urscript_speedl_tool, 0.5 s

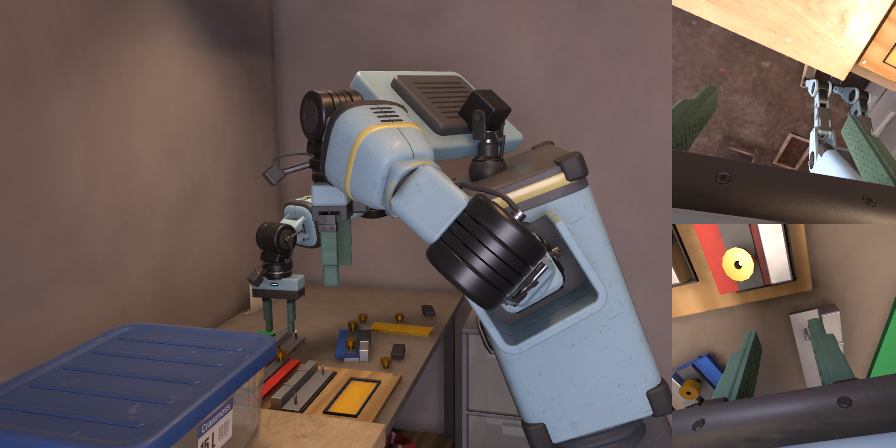R -144 499 1496, 0 100 -1, -95 0 30, 42. L -4 224 926, 0 100 -1, 16 1 99, 110. Base. Camera 589, -1 17 98, 100 3 0

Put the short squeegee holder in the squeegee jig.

speedl(in_tool([-0.137, 0.089, -0.001, 0.00, -0.01, -0.04]), a=5) # right
rq_move(157) # right
speedl(in_tool([0.000, 0.000, 0.000, 0.00, 0.00, 0.00]), a=5) # left
rq_move(0) # left
set_base([0.000, 0.000, 0.000])
